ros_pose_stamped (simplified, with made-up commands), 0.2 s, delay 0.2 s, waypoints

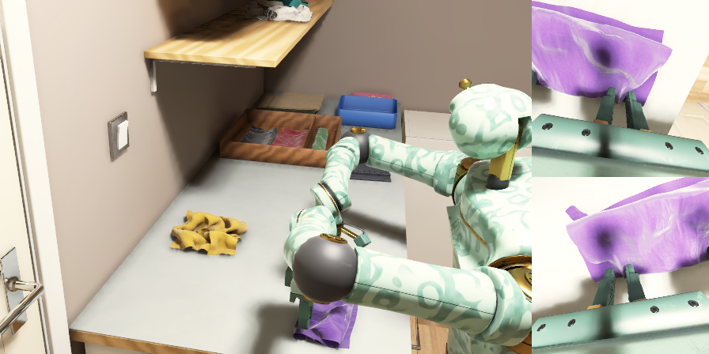R 439 -103 23, 4 0 -100, 12 99 1, 18. L 455 42 24, 2 -1 -100, 11 99 -1, 18. Base. Camera 375 998 740, 16 -91 -39, -98 -19 3
right_pose: {position: {x: 0.4393, y: -0.1027, z: 0.0234}, orientation: {x: 0.060, y: 0.998, z: 0.001, w: 0.018}}
right_gripper: {position: 0.0184}
left_pose: {position: {x: 0.4551, y: 0.0419, z: 0.0236}, orientation: {x: 0.057, y: 0.998, z: -0.006, w: 0.008}}
left_gripper: {position: 0.0184}
base: {forward: 0.0000, left: 0.0000, turn_left: 0.000}

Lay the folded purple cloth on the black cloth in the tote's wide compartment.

right_pose: {position: {x: 0.4387, y: -0.1091, z: 0.0196}, orientation: {x: 0.061, y: 0.998, z: 0.000, w: 0.014}}
right_gripper: {position: 0.0344}
left_pose: {position: {x: 0.4568, y: 0.0471, z: 0.0198}, orientation: {x: 0.057, y: 0.998, z: -0.007, w: 0.010}}
left_gripper: {position: 0.0344}
base: {forward: 0.0000, left: 0.0004, turn_left: 0.000}
